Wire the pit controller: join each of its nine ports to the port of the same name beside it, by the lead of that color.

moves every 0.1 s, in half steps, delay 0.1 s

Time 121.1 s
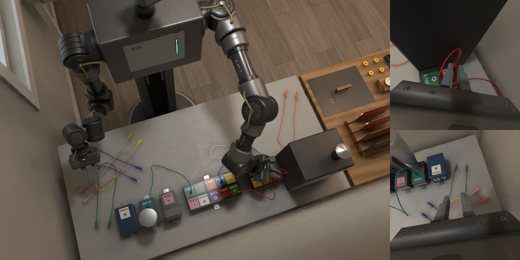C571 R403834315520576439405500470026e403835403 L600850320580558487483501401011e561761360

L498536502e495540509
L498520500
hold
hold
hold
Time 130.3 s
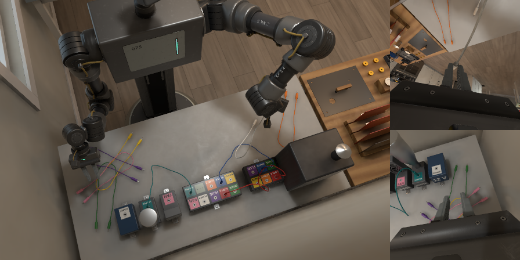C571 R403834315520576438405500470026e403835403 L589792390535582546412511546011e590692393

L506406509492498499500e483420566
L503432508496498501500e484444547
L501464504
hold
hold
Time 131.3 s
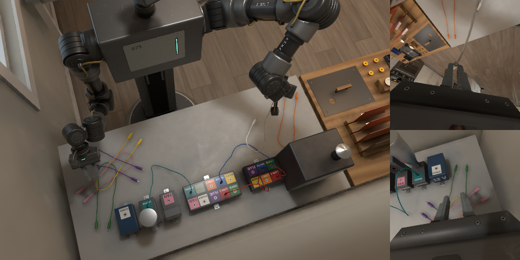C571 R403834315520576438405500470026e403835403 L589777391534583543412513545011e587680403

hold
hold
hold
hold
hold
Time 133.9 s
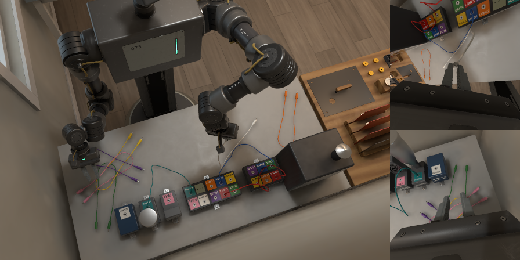C571 R403834315520576438405500470026e403835403 L535808344528596496407528522011e558704364

L447572379446488515500e496600464
L457572377444488518500e511614472
L462570372443490522500e527632481
L467572374445490523500e537648492
L472578379445490523500e539652504
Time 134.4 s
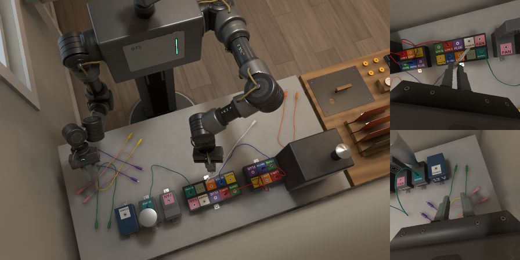C571 R403834315520576438405501470026e403835403 L522826314516589457402518502011e561733358

L474582393449492523500e536650518
L486588427461494519500
L498590464474496513500
L502580489483500507500
L502560498
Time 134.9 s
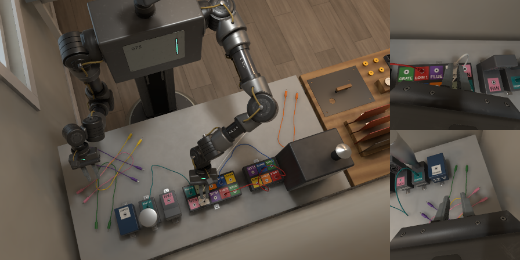C571 R403834315520576438405500470026e403835403 L517845296506573432400502493011e565759361

L504542499496500501500e492524503
L502530500
L502516500
hold
L500504502
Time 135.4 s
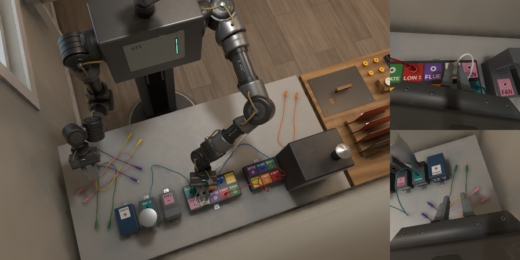C571 R403834315520576438405500470026e403835403 L517855295505570429400500493011e564765362

hold
hold
L500516500
L500526500
L500530502
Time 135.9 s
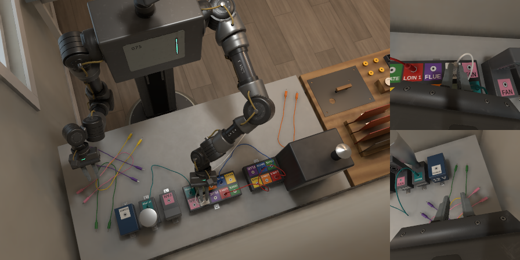C571 R403834315520576438405500470026e403835403 L517856295506570429400500492011e563766363

L498530502
hold
hold
hold
L498530502
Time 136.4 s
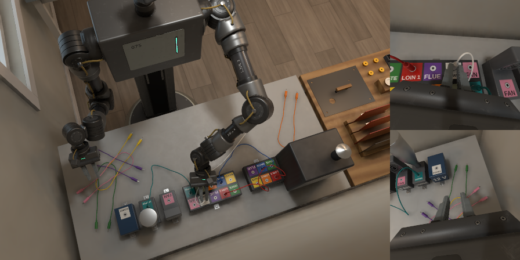C571 R403834315520576438405500470026e403835403 L517857295506568427400500492011e563768363

hold
hold
L498514502
L498500502e501486496
L498496500
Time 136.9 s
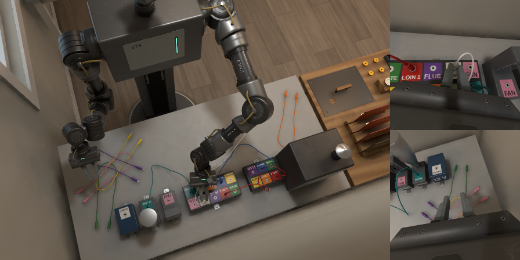C571 R403834315520576438405500470026e403835403 L517857295506569428400500492011e563767363

hold
L498496500
hold
hold
L498498500500502500510
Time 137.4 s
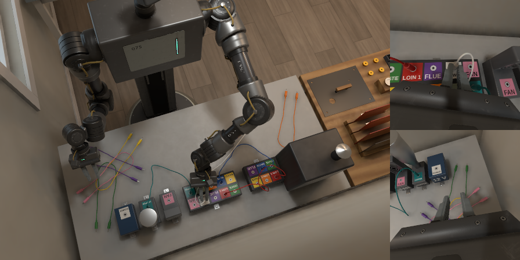C571 R403834315520576438405500470026e403835403 L517857295506571430400500493011e563766362

L498500500500502500515
hold
L500500500
hold
L502498502
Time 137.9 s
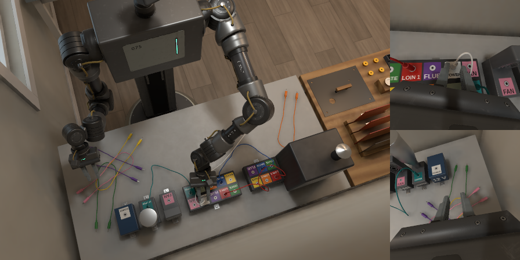C571 R403834315520576438405500470026e403835403 L517857295505571430400500493026e563766362

L500484514
L499466529
L497440543e532472507
L496422547e533462505
L497418541e527462504
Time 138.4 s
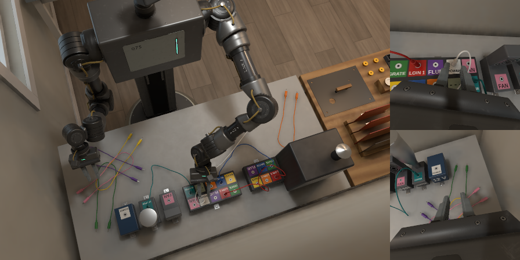C571 R403834315520576438405501470026e403835403 L517848301505571430400500493026e569761364

L499430529e516468501
L498456514e506480499
L499482504500498500500e500494498
Le498502498
hold
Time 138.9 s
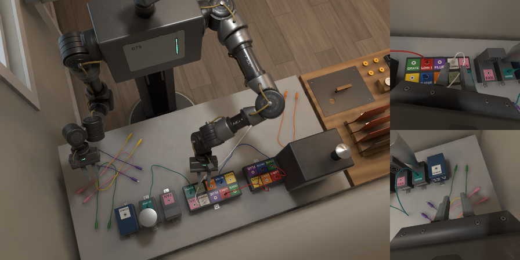C571 R403834315520576438405501470026e403835403 L517836307505571430400500493026e571756364

hold
B500500496
B500500485
B500500469
R496500501 B500500454
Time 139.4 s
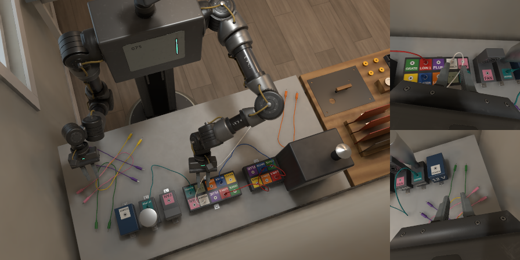C571 R400834316518576438404500472026e401835406 L513836305503571429400500495026e568757359

L496500499 B500500441
B500500432
L496500501500502500500 B500500427
R498500502 B500500428
B500500432
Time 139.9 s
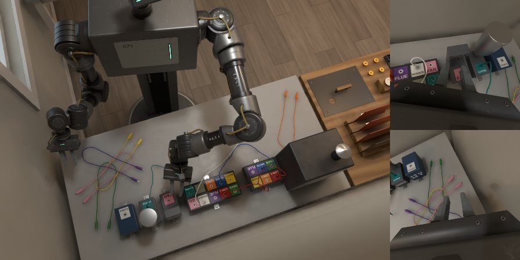C571 R372834334504576435400500495026e393835421 L479836297487571431402500519026e544757336

B500500437
B500500448
R502500498 B500500462
L502500500 B500500479
L506500499
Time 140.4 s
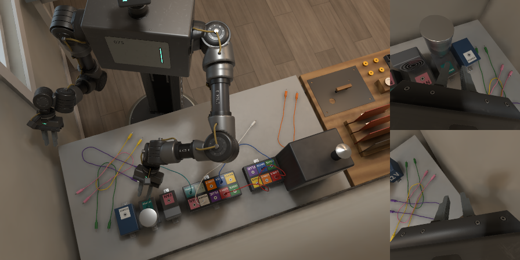C571 R352834353492576436401501514026e391835433 L451836296474571434407500537026e525757324

R506498497
hold
R500500500 L500500500500498500500
hold
hold
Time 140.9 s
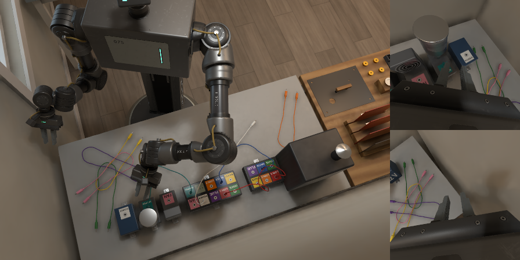C571 R353834353491576436401500514026e391835433 L451836296474571434407500537026e525757324

hold
hold
L523502516501504494500
L548506534502510488500
L580510555505516479500e545486501
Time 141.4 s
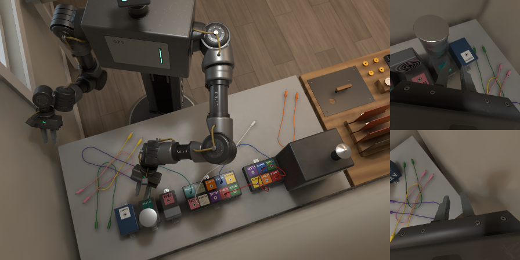C571 R352834353491576436401500514026e391835433 L454837298475572435408502539026e528757324

L603514572508520474500e553478501
L619516583513520471500e557476503
L622516585519516470500e554480505
L624516587524512472500e556480507
L622516585528510473500e557476511
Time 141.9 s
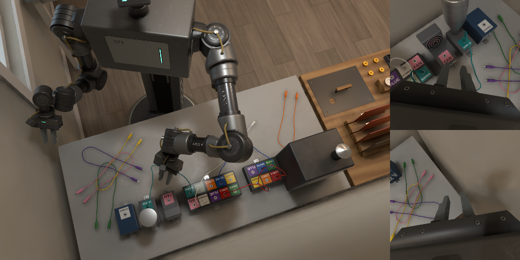C571 R353834353491576436401500514026e391835433 L480840317482583447417517553026e542752325

L626518586532506474500e565478515
L624516587534504476500e570482521
L624516589535502478500e578488527
L622516589535502478500
L622514587535500478500
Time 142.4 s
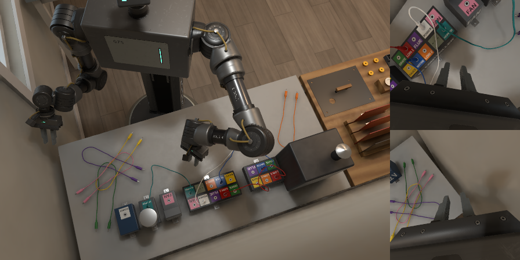C571 R353834353491576436401500514026e391835433 L511844338498596471424517562026e561748330

L622514589537500478500
L624516589537498478500
L622516589537498480500
L622516589537498480500e578502556
L620514587535496480500e570500555
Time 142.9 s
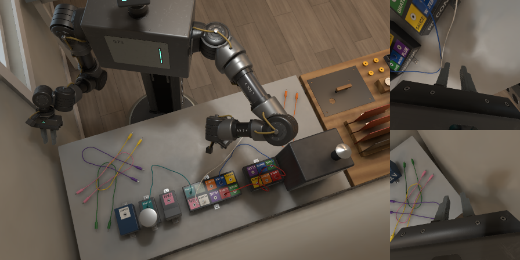C571 R352834353491576436401501514026e391835433 L541848359516599501426511566026e582749343

L620514585535496480500e565504558
L620516585535496480500e558506557
L609528579537496480500
L594542567537496480500
L560552543532496483500e489550498
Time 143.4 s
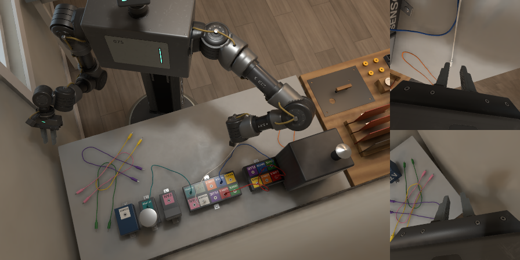C571 R353834353491576436401500514026e391835433 L568852379530591528425504566026e593750354

L523552516522498488500e476558488
L500534502
hold
hold
hold
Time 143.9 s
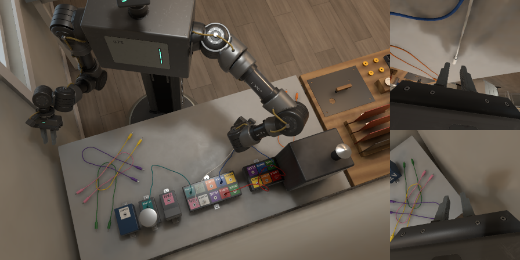C571 R352834353491576436401500514026e391835433 L576862384537582544424500565026e590760353

L500500500
L507510507507500493500
L520526523521500482500
L525538528525500478500
L520542521516500485500
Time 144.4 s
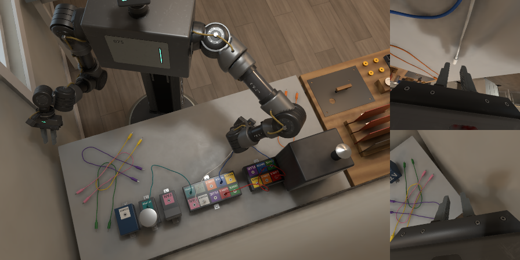C571 R353834353491576436401500514026e391835433 L578865387543575550424500565026e583767349

L510532512507500495474
hold
L500504502
L500500500498500500500
hold
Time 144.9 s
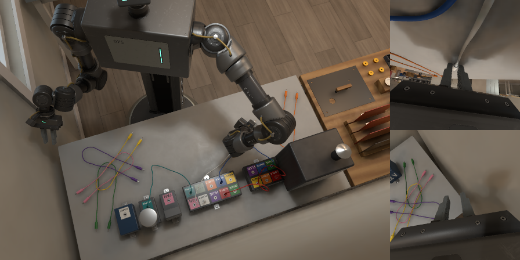C571 R353834353491576436401500514026e391835433 L580870389546571554424500565011e581771349

L500500498
hold
hold
hold
L498474500
L491450495498500500500
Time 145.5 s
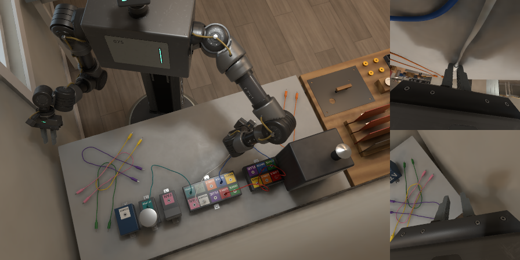C571 R352834353491576436401500514026e391835433 L580870389546571554424500565011e581771349

L464436480491502506500
L431440463483502509500e492452475
L400452446476504512500
L382468435472506515500
L375478430470506517500e434476446
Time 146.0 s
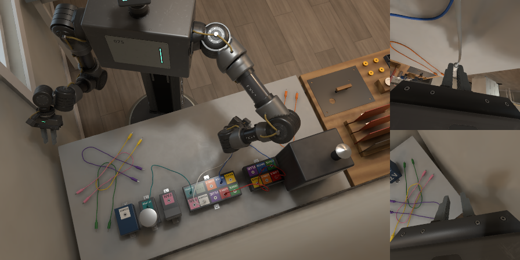C571 R353834353491576436401500514026e391835433 L565857381542580542425504567011e578760342

L375482430469504519500e421464440
L377482431469504519500e413464444
L377482433468504517500
L375480432468504517500
L373482432466504518500e406482461
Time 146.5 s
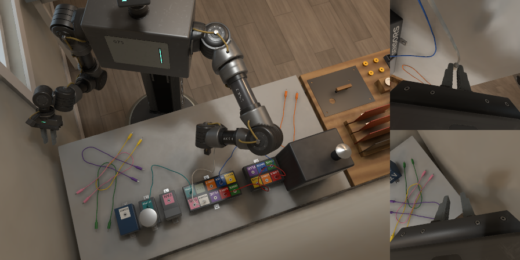C571 R352834353491576436401500514026e391835433 L534852364530594517427511568011e556754329

L375482430467504520500e393464465
L375480430469504519500e392460472
L375480430469504519500e401466478
L375482430469502519500e411482487
L375480430467502520500
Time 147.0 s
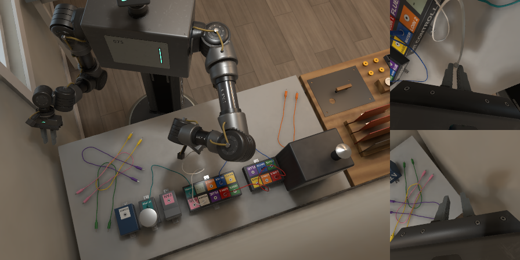C571 R352834353491576436401500514026e391835433 L506848348516598493427517566011e536747323

L377480430467500520500
L377480430469500519500
L376480428469500519500
L381480423469498521500e434494505
L386482416469496523500
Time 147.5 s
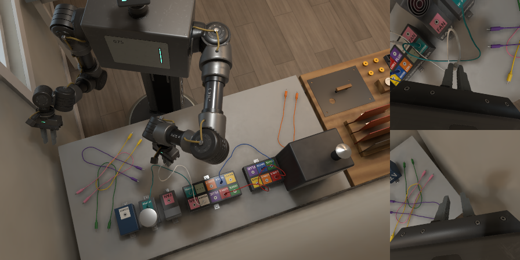C571 R352834353491576436401500514026e391835433 L471842329498593464424522561011e511745323

L394482402469494523500e472518503
L403486395472492525500e488530504
L414486385476488526500e509542503
L423488379478486528500
L428490374483484529500
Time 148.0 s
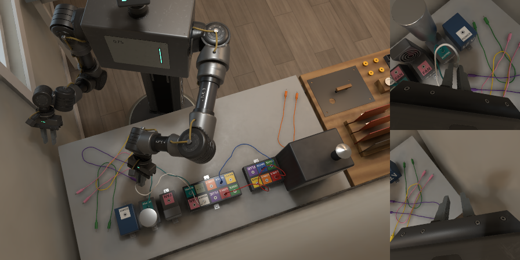C571 R352834353491576436401500514026e391835433 L446838304484581443415518550011e507751324

L435496379487482529500e494524503
L452528407492482526500e487538508
L470560442495486521500e484552513
L490570475496490515500
L501558492497494509500
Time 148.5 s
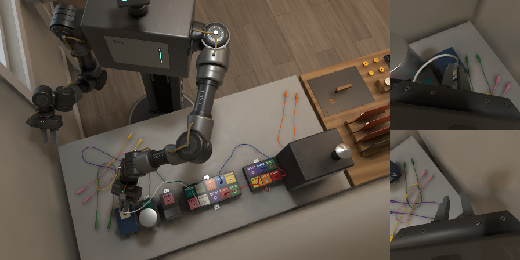C571 R352834353491576436401501514026e391835433 L432845281477572434407502536011e504761327

L506546501
L504532499
L502518500
hold
hold
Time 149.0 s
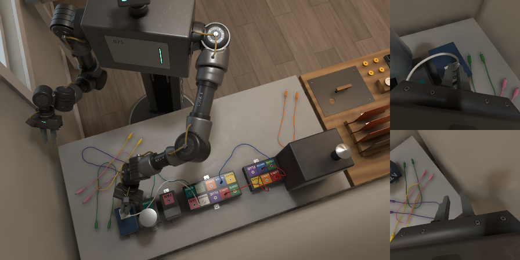C571 R352834353491576436401500514026e391835433 L433852281476570433406500534011e504767328

hold
L502516500502500500500
L502524500
L502528500
L502528500
L502524500
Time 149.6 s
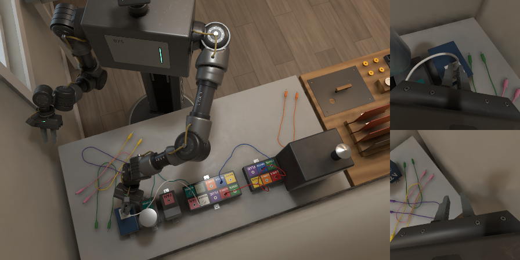C571 R353834354491576436401500514026e391835433 L433854281476569432406500534011e503768329

hold
hold
L502510500e496494499
L502500500
L502496500
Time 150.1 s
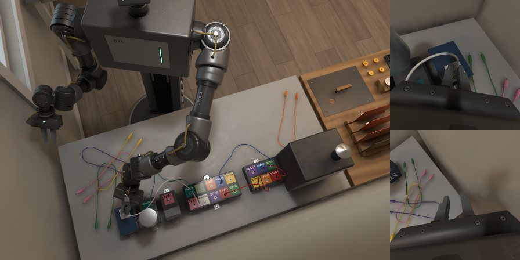C571 R352834353491576436401501514026e391835433 L433854281476570433406500534011e503767328

hold
hold
hold
hold
L502498500500500500510
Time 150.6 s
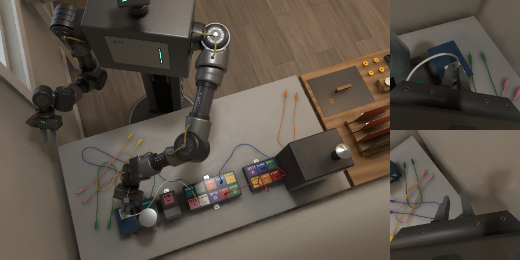C571 R352834353491576436401500514026e391835433 L433854280476571434406500534011e503767328

L502500500500500500515
hold
hold
hold
L501498504
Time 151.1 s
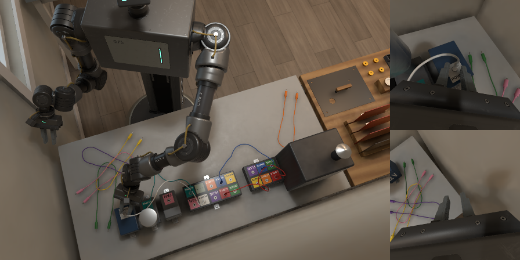C571 R352834353491576436401500514026e391835433 L433854280476571434406500534026e503767328

L505482517
L512458535
L521428553506500499500e537456482
L535412563512500496500e548458482
L567432572515500493500e569482488
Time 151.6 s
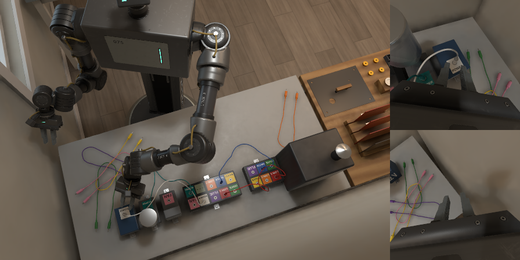C571 R352834353491576436401500514026e391835433 L437842290476573436406499534026e510760325

L600472578517500491500e586502494
L621504581517500491500e591504497
L627514580517500493500e590500503
L627518582517500493500e588492505
L628518584517500493500e587486510
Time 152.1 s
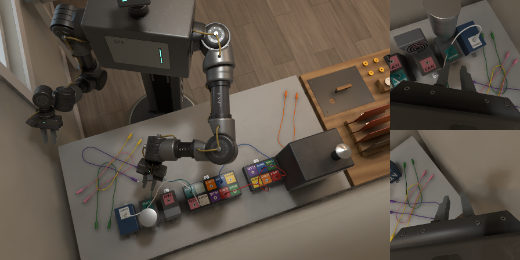C571 R353834353491576436401500514026e391835433 L465840310481583447406500535026e533760325

L625516582517500491500
L628518584517500491500
L628518584517500493500
L630520586519500493500
L628518584519500493500
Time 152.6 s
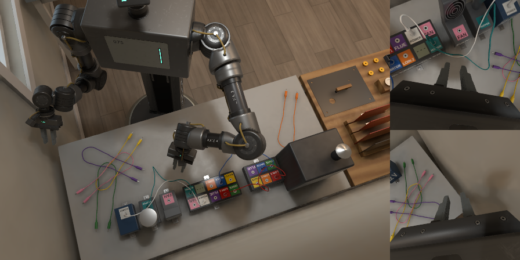C571 R352834353491576436401501514026e391835433 L493843328485589458406501535026e552760329

L628518584517500491500
L625516582517500493500e630498586
L623516583517500493500
L623516583517500493500
L624514585517502493500
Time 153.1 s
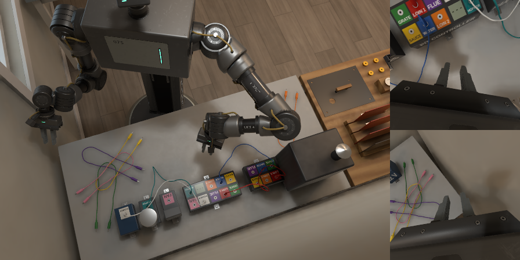C571 R352834353491576436401501514026e390835433 L527848350491596473407502536026e591760354

L625512582519502493500
L625510582523502492500
L625506582525502490500
L623504583527504489500
L624504585526504487500
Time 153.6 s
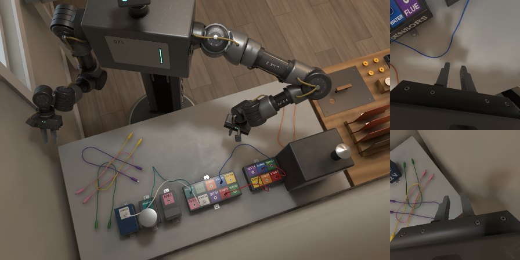C571 R353834353491576436401500514026e390835433 L559850371498600492407502538026e613750389

L623504583528504487500
L626504584529504489500
L625502582529504489500
L623502583526506487500
L623502583526506487500
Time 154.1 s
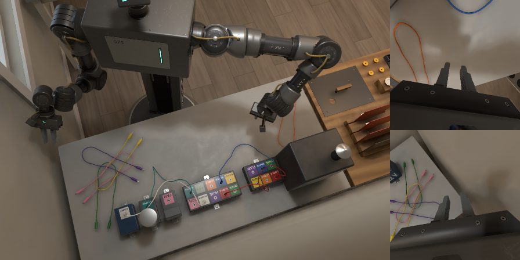C571 R353834353491576436401500514026e390835433 L587851390507599513409501541026e617741407

L623504583528506487500
L623504583528506487500
L623502581526508487500e501494520
L623504581526510487500
L616518576526512485500
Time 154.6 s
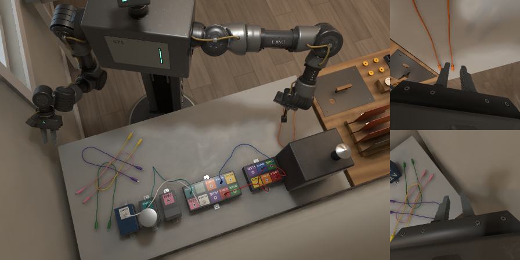C571 R353834353491576436401500514026e391835433 L621852412519591536412500548026e618736417

L600534566526516485500
L563548538522516486500
L527552514514514489500
L502536500507508493500
L498514498
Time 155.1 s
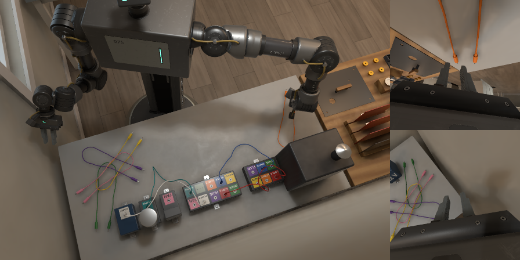C571 R353834353491576436401500514026e391835433 L636862421532582547418499557026e617745404

hold
L498500500
hold
L500500498500500500508
hold
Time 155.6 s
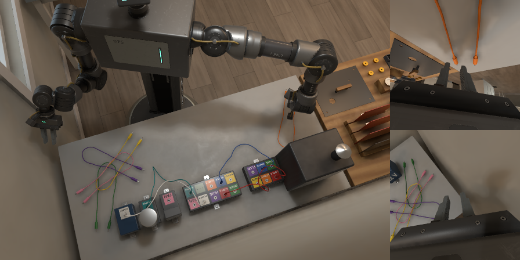C571 R353834353491576436401500514026e391835433 L635862421533582547418500557026e617745404

hold
hold
L505510507
L515530520500498500500
L521542527
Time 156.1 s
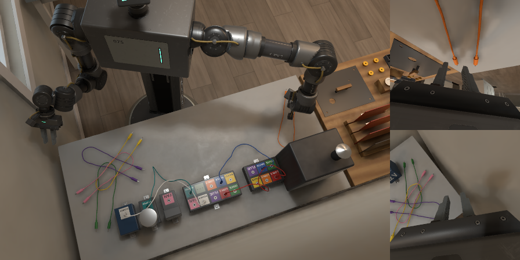C571 R352834353491576436401500514026e391835433 L636864422532582547417500557034e617747402

L518542525500498500500
L511530516
hold
L500502502
hold
